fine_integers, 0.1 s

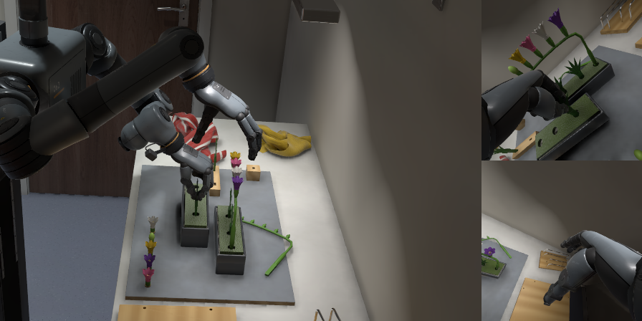R 560 -231 440, 0 0 -100, 100 0 0, 96, tips 17 -13 122, 29 106 123, 6 107 125, -18 107 121. L 458 33 142, 7 4 -100, -99 -13 -8, 0, tips 17 -41 123, 24 -54 124, 6 -52 125, -14 -43 57. Base. Camera 752 -1475 1092, -11 87 -48, 98 18 9
56035,-23081,44049,-22204,-22215,4,9600,1682,-1271,12193,2906,10596,12350,560,10699,12461,-1797,10679,12108,45766,3294,14194,-23042,20151,-383,0,1707,-4051,12350,2415,-5437,12427,560,-5190,12521,-1354,-4270,5656,0,0,0

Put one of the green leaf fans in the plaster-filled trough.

56053,-23055,44059,-22204,-22217,3,9600,1682,-1267,12195,2905,10593,12351,560,10697,12462,-1797,10676,12109,45782,3270,13722,-23051,20154,-388,54,1876,-5501,11831,2318,-4767,12109,560,-4317,12081,-1344,-4274,5647,-14,0,1
